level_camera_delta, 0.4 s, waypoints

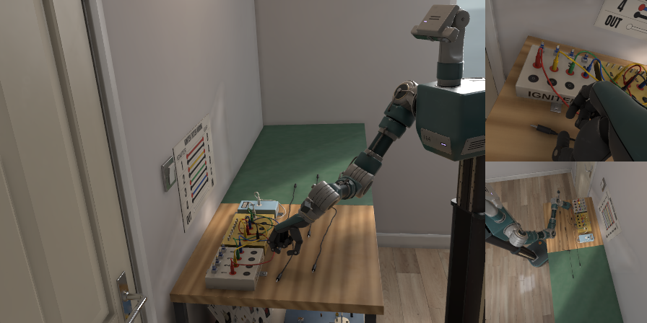R 62 785 1279, -16 94 -31, -89 0 46, 10, tips 18 29 107, 18 65 108, 6 43 74, -10 40 66, -22 39 59. Base. Camera 851, -3 34 94, 100 8 0

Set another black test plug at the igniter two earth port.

R484571483501492499500t500499500i500500500m500500500r500500499l500500500 B500500500
